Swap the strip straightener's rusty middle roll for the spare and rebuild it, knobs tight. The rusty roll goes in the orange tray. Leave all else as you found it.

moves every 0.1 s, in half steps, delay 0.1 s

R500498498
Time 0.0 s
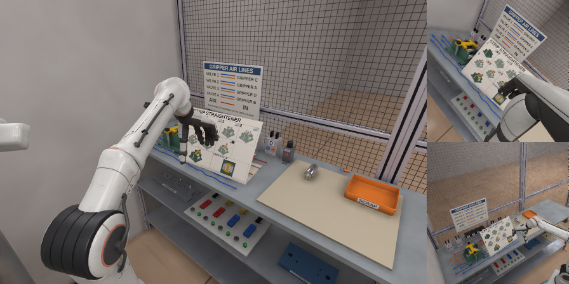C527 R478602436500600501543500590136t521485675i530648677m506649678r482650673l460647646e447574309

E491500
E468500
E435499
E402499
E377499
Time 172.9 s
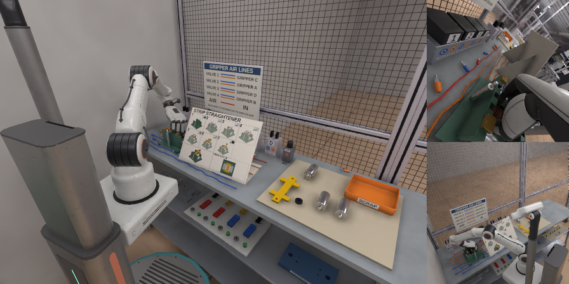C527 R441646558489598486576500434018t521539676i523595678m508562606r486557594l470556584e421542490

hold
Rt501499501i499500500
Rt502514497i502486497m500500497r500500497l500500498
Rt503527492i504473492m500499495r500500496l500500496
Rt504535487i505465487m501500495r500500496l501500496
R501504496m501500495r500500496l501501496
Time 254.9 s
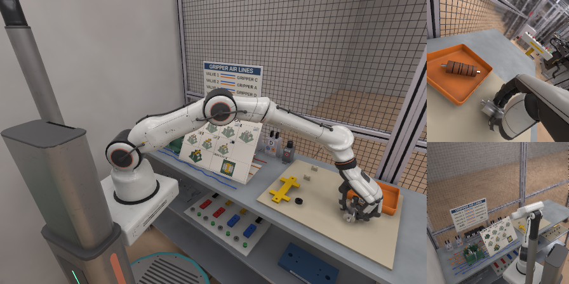C527 R626649401492600506579510440031t522542676i533595677m509594678r486557589l470556580e503552414

Rr500501496l500501497
hold
Rr500501496l500501497
R498480499
R503452497r499501496l500501497
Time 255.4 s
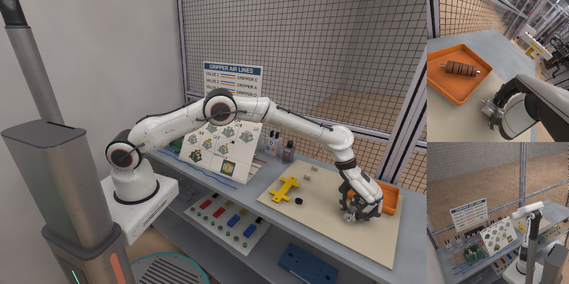C527 R626649401492600506579510440031t522542676i534594677m510594678r486558584l469558576e503552414

R497422500
R479402509
R455410522m498476490r500502499
R430424535
R417436544500502503500
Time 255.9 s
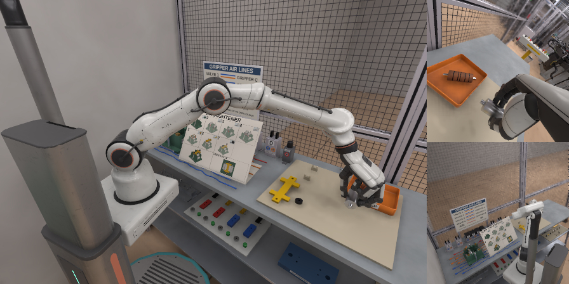C527 R622632403493600506579509440031t522542676i534594677m510594678r486559580l469559573e496541415

R413438546
R413442549
R411444547
R411446550500502503500
R413448552
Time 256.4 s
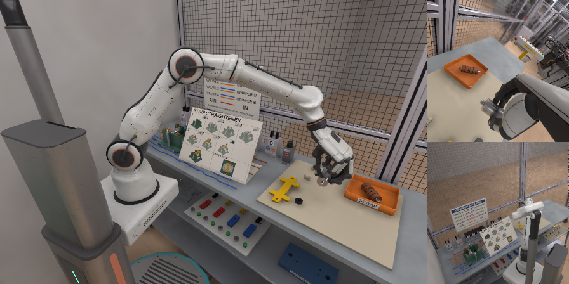C527 R599617416493600506579509439031t522542676i534594677m509594678r486560580l469559573e476519419

R410450555
R412454556500500503500
R412458559
R411460560
R411462560
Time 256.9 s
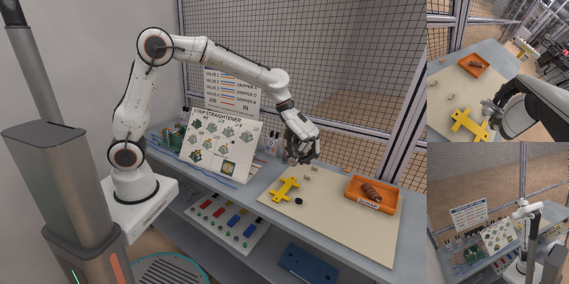C527 R575606431494600506578509438031t522542676i534594677m509594678r486560580l469559573e454507422

R411466563500502503500
R414470566
R413474567
R413476567
R411478566502502504500
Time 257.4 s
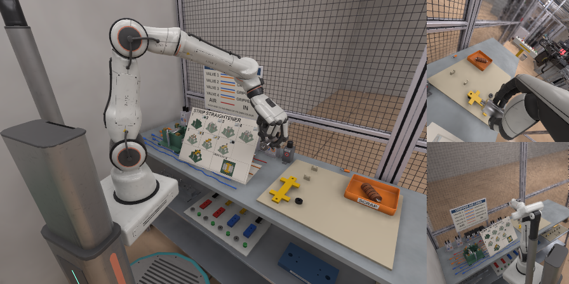C527 R551598448494600506577508437031t522542676i534594677m509594678r486560580l469559573e436502421

R411480566
R410482567
R411482566
R410482565500502506500
R411484563
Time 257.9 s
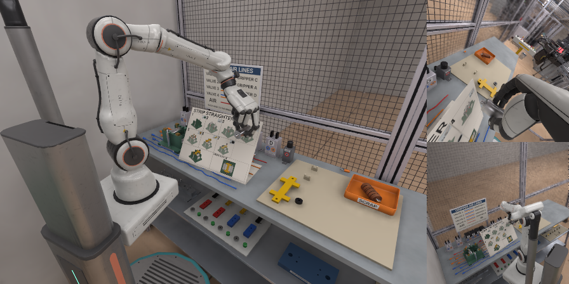C527 R527594467494600506577509436031t522542676i534594677m509594678r486560580l469559573e425501416

R411486563500502503500
R411486563
R408486563502502504500
R408488563
R408488563502502504500
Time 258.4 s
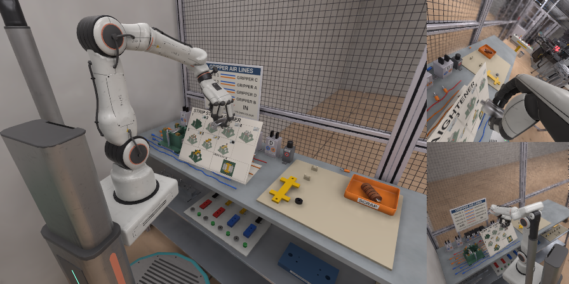C527 R502591484494600506575508434031t522542676i534594677m509594678r486560580l469559573e422501414

R409488562
R408488563502502504500
R409490562
R411492563500502503500
R410496565
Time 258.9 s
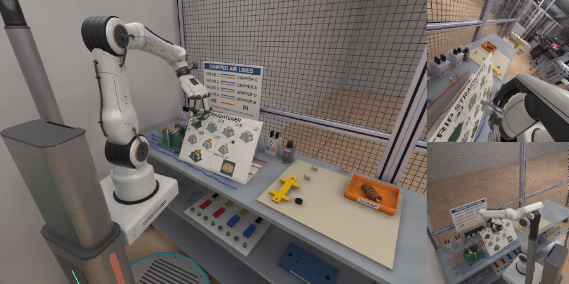C527 R477589501494600507573509433031t522542676i534594677m509594678r486560580l469559573e424501419

R410500567502502504500
R414504571
R420510574
R426520576
R436532580
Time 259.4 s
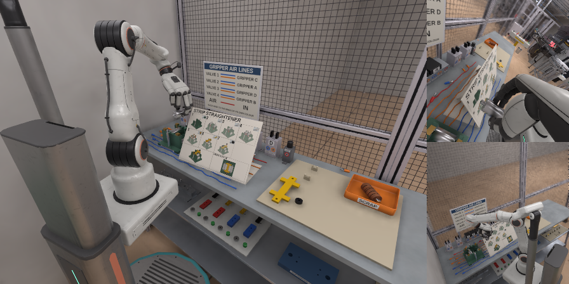C527 R453591521494600506572508431031t522542676i534594677m509594678r486560580l469559573e423503435

R450544581
R469558582503498503500t506544482m498475489r499501499
R490568576503496503500
R510574567503494503500
R522568557503494503500
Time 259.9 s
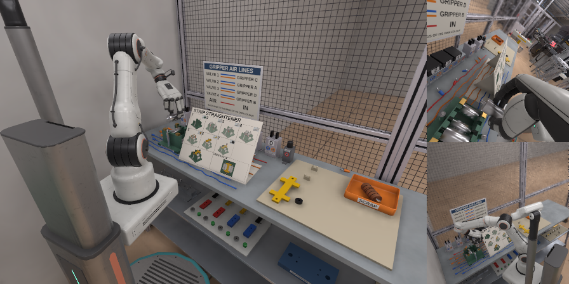C527 R441605543494600506573508432031t522542676i534594677m509594678r485561580l469559573e421512458

R523552541503494503500
R516532524
R509510508
hold
hold
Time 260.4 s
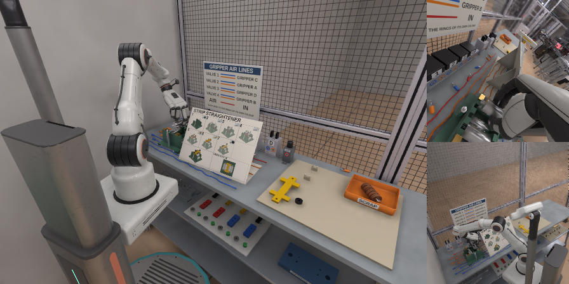C527 R445619553492600506575509435031t522542676i534595677m508594678r485561580l469559573e422520469

hold
hold
hold
R504494495
hold
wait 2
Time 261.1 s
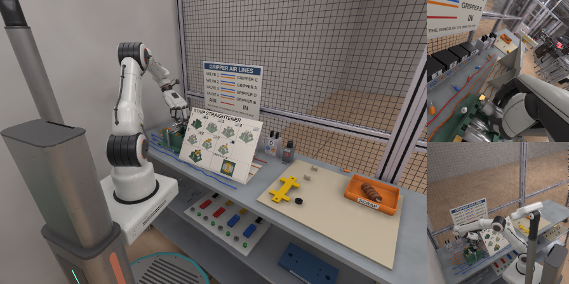C527 R446619553492600506575510435031t522542676i534595677m508594678r485561580l469559573e422519468

hold
Rt504544482
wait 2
R503504497497500503500
R504516498493498508500
R504522498491498508500
R504518498492500506500
R503514497492500506500
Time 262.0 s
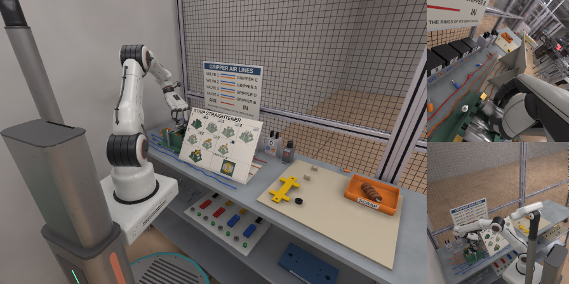C527 R446623553488599502576510435031t522542676i534595677m508594678r485561579l469559573e423522472

R504508498493498508500
R503506497
R501504498
R503500503
R506498505503500497500
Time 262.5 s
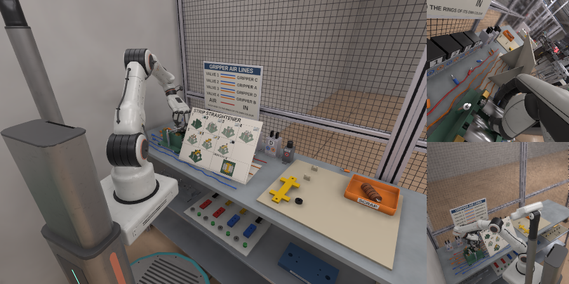C527 R446627553484599497576510435031t522542676i534595677m508594678r485561580l469559573e424525475

R506500500508502494500
R501504496514502491500
R498504493512502489500
R497502492511502491500
R498498493507500495500
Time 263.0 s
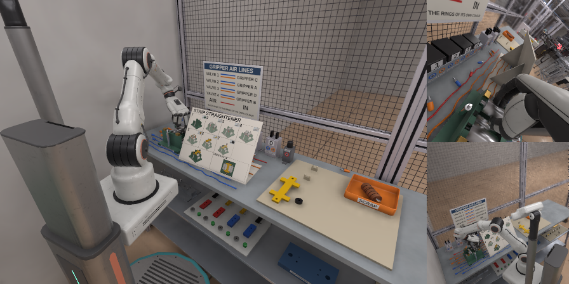C527 R446629553490599504575510435031t521542676i534594677m508594678r485561579l469559573e423523473

hold
hold
hold
R501512496
R501528496
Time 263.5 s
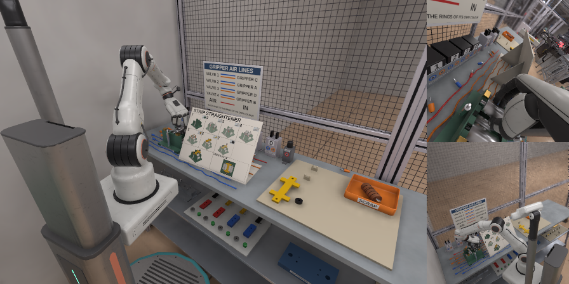C527 R446630553492599507575510435031t521542676i534594677m508594678r485561579l469559573e422522471

R501532496
R500522497
R500510497
R500498497
hold
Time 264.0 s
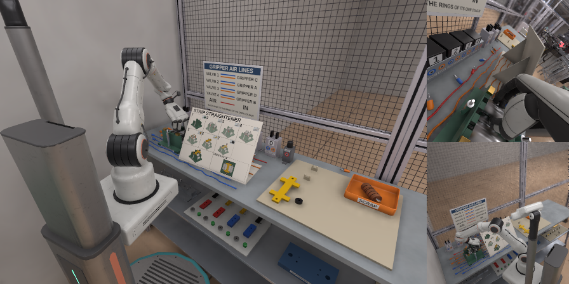C527 R446638553492599507576510435031t521542676i534594677m508594678r485561579l469559573e422524474

hold
R500500497t502523493i498489497m500487495
Rt500499500i500499500m500499500
Ri500501500m500501500
Rt500499500i500502500m500501500
Rt500499500i500502500m500502500
Rt500498500i500502500
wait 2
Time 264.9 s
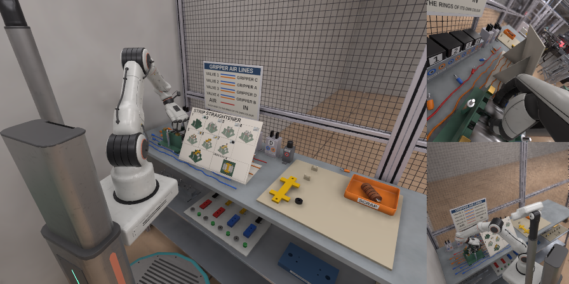C527 R446638553492599507576510435037t521540676i534598678m509597678r485561579l469559573e422524474

Rt500497500i500499500
Ri500497500
Ri500496500m500499500r501500500l499500500
R500482497t500497500
R500454497t500497500
R502428501500498500500i500498499
R505410504498492499500r499499501l501499501
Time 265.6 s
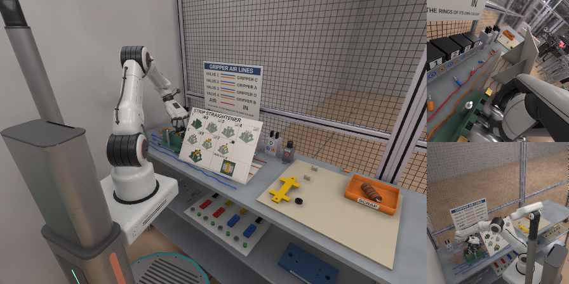C527 R446631553492599507576511435038t521537676i534595678m509597678r486561580l468559573e422522472

R506420511497484500500i500501500r499500505l501500502
R510448516494474500500t500500501i500502501r499498505l502497505
R510476519494472500500r500497510l502498508
R508490515497476500500r500499506l501499505
R505494507497486500500r500501505l500500504
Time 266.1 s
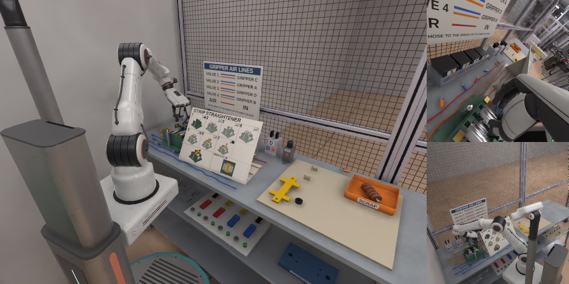C527 R448617557491600502587509451039t521536677i534596678m509597678r486558588l469556579e422520469

Rr500500503l500500502
R501498498501498498500r500500503l500500502
Rl501500502
Ri500501500r500499502l501500502
Rt500499500i499503501m500499499
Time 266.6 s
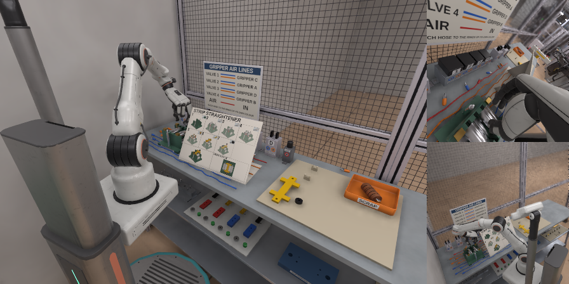C527 R448616558491600501589508455039t521536677i534596678m509597678r486558592l469556583e422520469

Rt500488502i498516503m499488492
Rt500470503i495534503m498473468
Rt501457500i493541499m499470447
Rt501460496i493535495m502482444l500499501
Ri492519495m502492461
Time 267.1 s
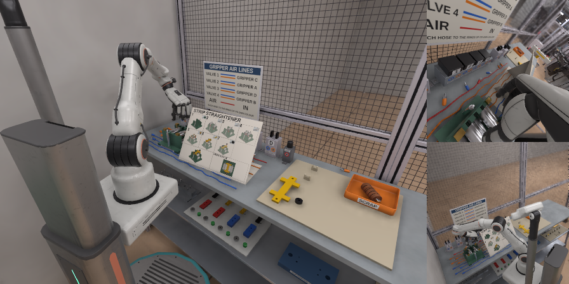C527 R448617558491600501589508455078t521501679i528635680m508566635r486557594l470556584e422520469

Rm501497485
Ri497502499m500498492l501500500
Rm500500496
hold
hold
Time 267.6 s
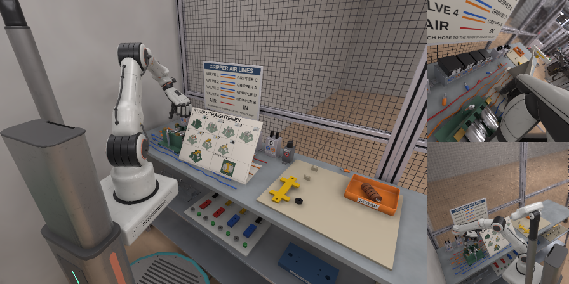C527 R448617558491600501589508455098t522484675i522645677m509562605r486557594l470555585e422520469

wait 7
R503498503499490502500t500511502i500494501
R505496507496478502500t500517502i500489501
R506494508494468500500t500516501i500490500
R508496509496464499500t500511500i500493499
R506498508496464499500t499510500i499493499
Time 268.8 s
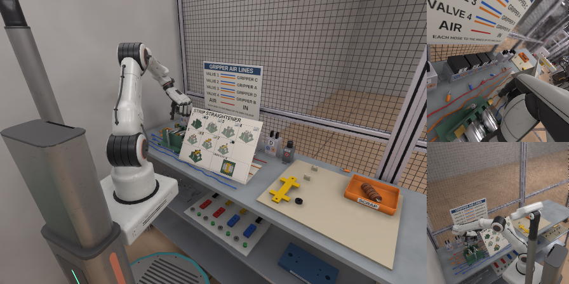C527 R449616559491599496595508469077t522500677i522634679m509562605r486557594l470555585e422519468

R506498508496462499500t499513500i499489500
R508498507496462499500t500512500i500489500
R510498504497464497500t500510500i500489500
R510500501495464496500t500509500i500489500
R508500499495462496500t500509500i500489500
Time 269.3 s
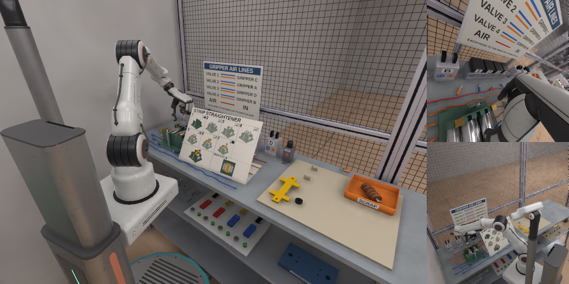C527 R451616561495599488600505504053t521516677i521620678m509562605r486557594l470555585e422517465

R510500498497464497500t500509500i500488500
R512498495497464497500t500509500i500487500
R514498493498462496500t500509500i500487500
R514498491498464496500t500510500i500494500
R514498491498464496500t500499500
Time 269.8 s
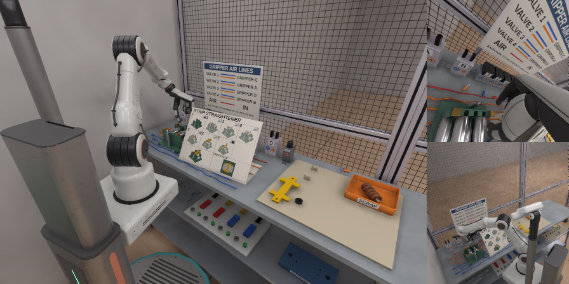C527 R454617561504598483592503539031t521530677i521601678m509562605r486557594l470555585e422513459

R514498491498464496500t500504499i500493499m500500499r500500499l500500499
R513498488498464496500t500502500i500497500m500500501r501500500l501500500
R513500488500466494500t500505499i500496499m500500501r500500499l501500500
R510510488500474494500t501510498i501491498m500500497r500501497l500501498
R508520491500482497500t500501500i500499500m500501500r499500500l500500501
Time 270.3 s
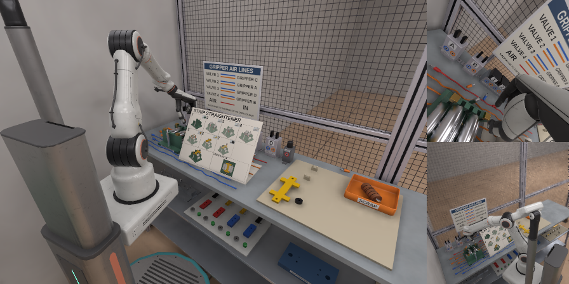C527 R458617559515597483573501568021t521536677i522595678m509562605r486557594l470555584e424509451

R505516494t500505499i500495499m500500498r500500499l500500499
R503504497502498501500t499496501i499506501m500500502r500500502l500499502
Rr500500501
Rt500497501m500500502
hold
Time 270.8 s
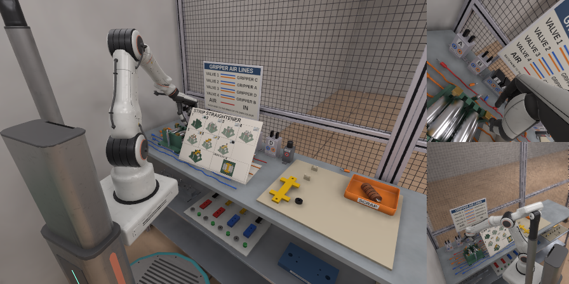C527 R460620558517597484567500574018t521538676i522594678m509562605r486557593l470555585e424508450

hold
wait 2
R500516494
R500534494
R498542496
R498536496
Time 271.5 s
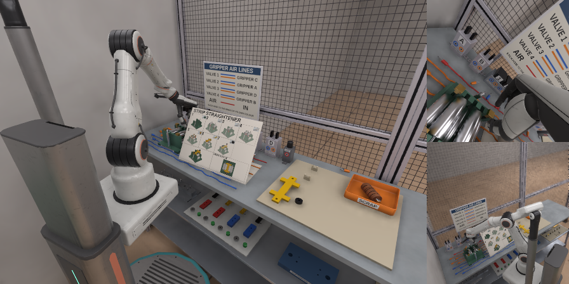C527 R459625558517597484567500574020t521537677i522596678m509562606r486557594l469555585e424509451

R500520494
hold
R500496497
hold
Rt500503500i500498500
Rt500505500i500496500
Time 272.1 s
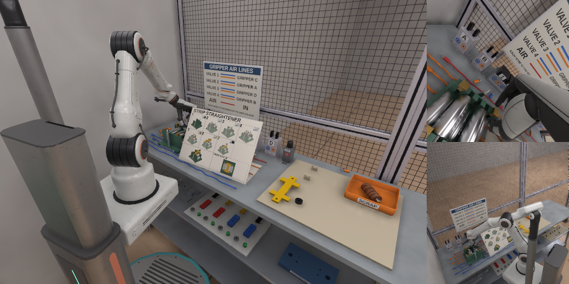C527 R459629558517597484567500574020t521537677i522596678m509562606r486557594l469555585e424510453

Rt500505500i500495500
Rt500505500i500495500
Rt500504500i500495500
Rt500504500i500495500
Rt499504500i500495500
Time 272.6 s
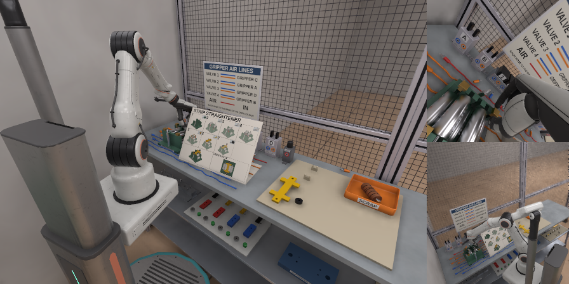C527 R459629558517597484567500574010t522544677i522590678m509562606r486557594l469555585e424510453

Rt499504500i500495500
Rt500504500i501495500
Rt500504500i500499500
Rt501503499i501495499m500500499l501500499
Rt501510497i501489496m500500496r500501496l501501497
Rt502516495i503482494m500499495r500500496l501501496
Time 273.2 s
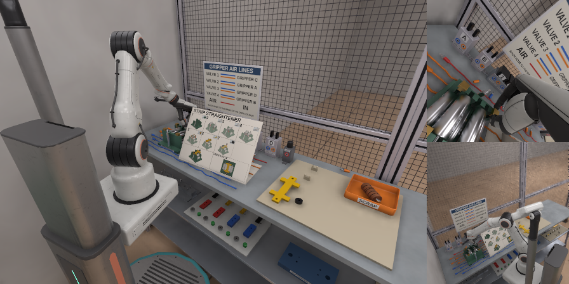C527 R459629558517597484567500574003t521549677i522585679m509562605r486557594l469555585e424510453

Rt502517495i503483494m500500495r500500496l501501496
Rt502518494i503483494m500500495r500500496l501501496
Rm500500495r500500496
Rm500500496r500501496l501501497
Rm500500496r500501496l500501497
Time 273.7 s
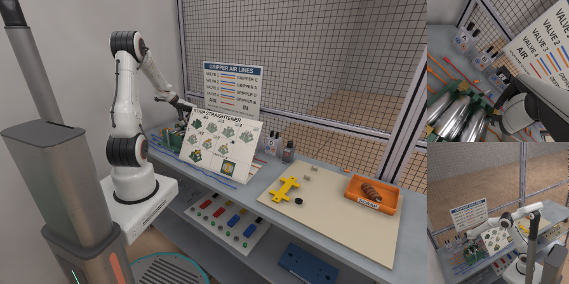C527 R459629558517597484567500574002t521550676i523583678m509562598r486557587l470557579e424510453

Rm500500496r500501496l500501497
R501496498
R501484498m500500496r499501496l500501497
R500472497
R500468497m500501497r499502498l500501498
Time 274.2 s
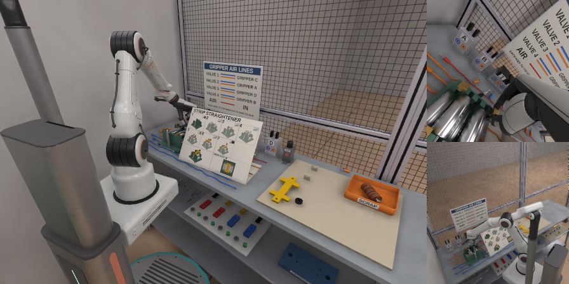C527 R459628558517597484567500574002t521550676i523583678m509562592r486558582l470558575e424510453

R497476500497500497500
R485486511489500488500m500502498r500502499
R470496522483500480500
R463506524481500479500
R467510519483500480500
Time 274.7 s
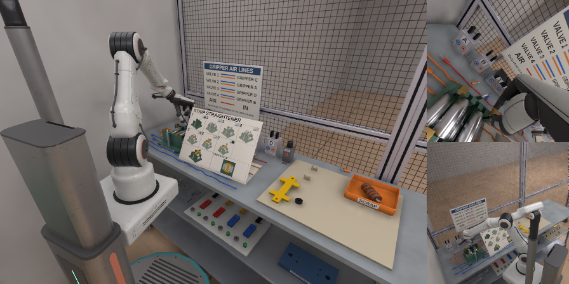C527 R456623560525594478567500574003t521550676i523583678m510564589r486560580l469559573e422511456

R481510510
R494510500497500497500
R500506497
R497502500
R496500502
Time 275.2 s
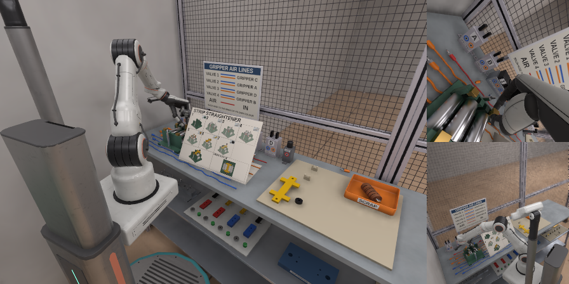C527 R452626563533590470568500574003t521550676i523583678m510564589r486561580l469559573e418516464

R499498502502498501500
R505496497511500512500
R514494493520500523500
R519494490525500527500
R516494490523500525500
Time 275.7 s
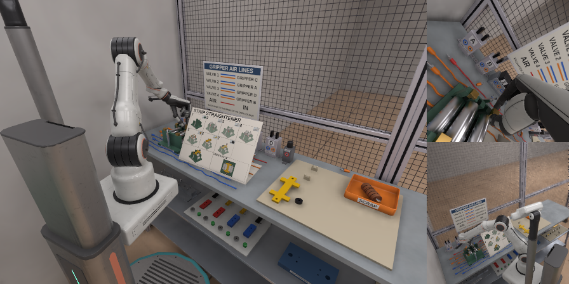C527 R452626563525594477567500574003t521550676i523583678m510564589r486561580l469559573e420514460

R511496494514500515500
hold
R501500498498500496500
R500502500495500493500
R500504500
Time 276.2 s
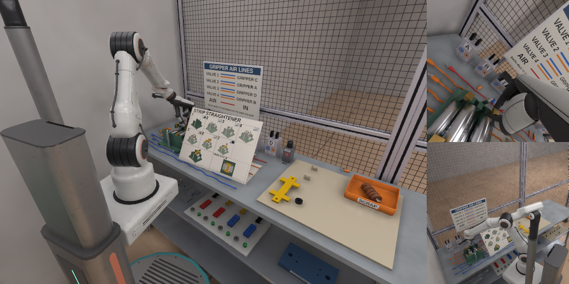C527 R454626563516598486567500574003t521550676i523583678m510564589r486561580l469559573e423511455

R503504497
hold
hold
R501498498
hold
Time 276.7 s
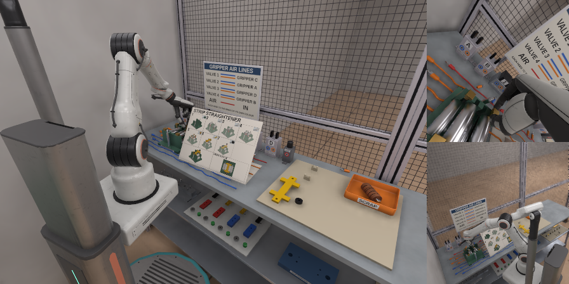C527 R454627563517597485567500574003t521550676i523583678m510564589r486561580l469559573e423511456

hold
R500502497
R500506497
R501510496
R503508497
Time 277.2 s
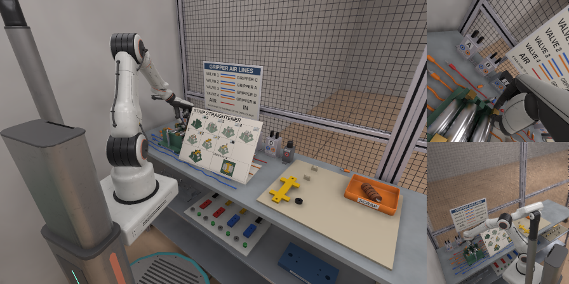C527 R454628563517597485567500574003t521550676i523583678m510564589r486561580l469559573e423511456

hold
hold
R501498498498500499500t502513496i502487496
Rt501504499i501496499
Rt500499500i500501500
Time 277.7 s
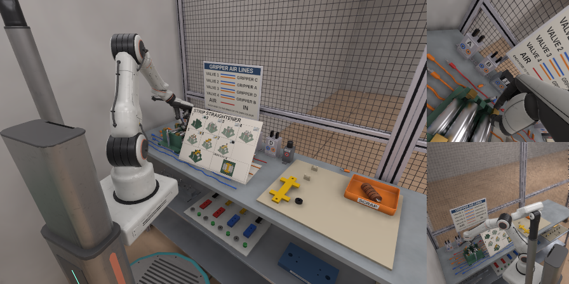C527 R454629563518597484567500574003t522549676i523583678m510564589r486561580l469559573e423512457

Rt500499500i500501500
Rt500499500i500502500
Rt500498500i500502500
Rt500495500i499506500m500499502r500499502l500499502
R501500496t500489500i499510500m500496506r500498506l500500504
Rt500490500i499509500m499498510r500498505l501497507
Rt500491500m499499506r500498510l501499504
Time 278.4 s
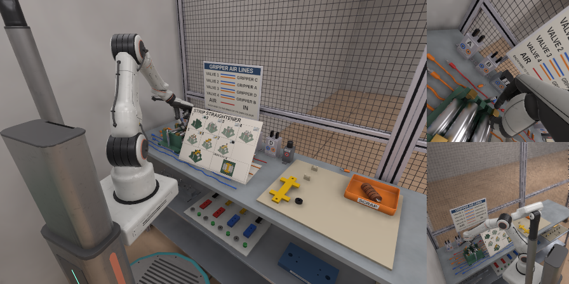C527 R454629563518597484567500574012t522543676i522590678m510563591r486559582l469559574e423512457

Ri499502500m499503507r500499507l501496505
Rm500500507r500499506l501499505
Rm500500508r500500503l501498504
R500498497r500500502l501500503
Rt499499501
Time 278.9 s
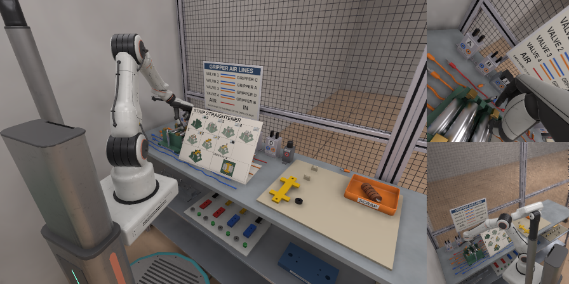C527 R454629563518597484567500574022t522535676i521596678m509562603r486557593l470555583e423512457

hold
hold
R499478492t499500500
R494460479t500501500
R480466453t500502500
R469488428
